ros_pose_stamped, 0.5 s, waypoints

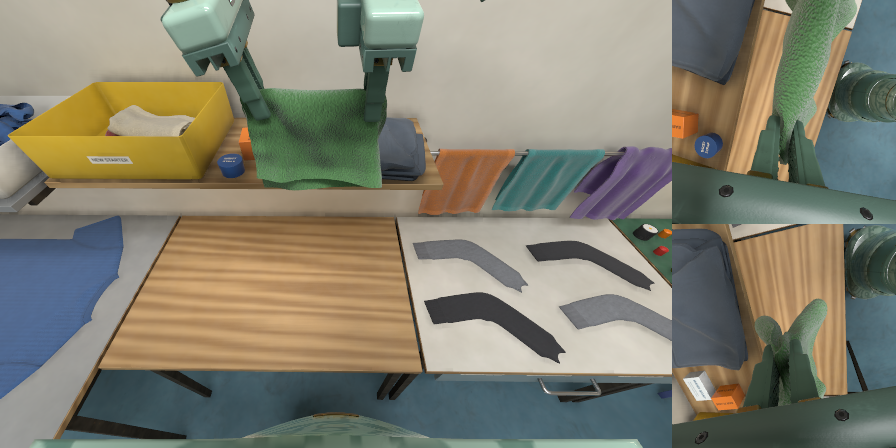R 437 -51 674, 18 1 -98, -98 -4 -18, 11. L 440 93 676, 17 -22 -96, -99 -3 -17, 10. Base. Head 0 48. Camera 97 -5 826, 67 0 -74, 0 -100 0
right_pose: {position: {x: 0.4372, y: -0.0506, z: 0.6743}, orientation: {x: -0.718, y: 0.690, z: -0.063, w: 0.064}}
right_gripper: {position: 0.0106}
left_pose: {position: {x: 0.4398, y: 0.0931, z: 0.6760}, orientation: {x: 0.704, y: -0.696, z: 0.141, w: 0.020}}
left_gripper: {position: 0.0097}
base: {forward: 0.0000, left: 0.0000, turn_left: 0.000}
head: {pan: 0.000, tilt: 0.836}

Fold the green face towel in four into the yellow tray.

right_pose: {position: {x: 0.4382, y: -0.0463, z: 0.6744}, orientation: {x: -0.717, y: 0.691, z: -0.064, w: 0.063}}
right_gripper: {position: 0.0061}
left_pose: {position: {x: 0.4410, y: 0.0976, z: 0.6756}, orientation: {x: 0.702, y: -0.697, z: 0.143, w: 0.021}}
left_gripper: {position: 0.0061}
base: {forward: 0.0247, left: 0.0998, turn_left: 0.022}
